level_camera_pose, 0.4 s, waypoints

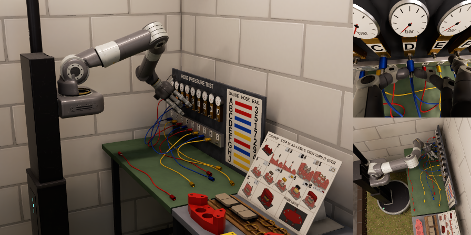R 16 591 2490, 66 71 23, 33 0 -94, 9, tips 0 -19 159, 30 93 177, 0 13 161, -30 94 177. Base. Camera 830, 0 26 97, 100 1 0
R504648873566571523533500406009t500500500i500500500m500500500r500500500 B500500500

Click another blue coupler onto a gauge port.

R508648874566571523533500405000t500512493m500481489
